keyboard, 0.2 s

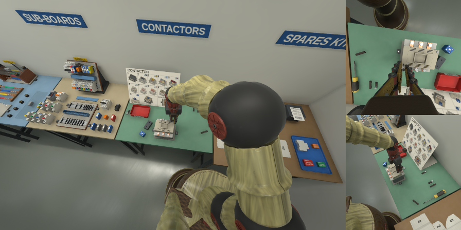R 5 757 368, 0 100 0, -100 0 -4, 8. Camera 933, 0 88 47, 100 0 0

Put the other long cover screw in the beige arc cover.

> f2 s1 x1
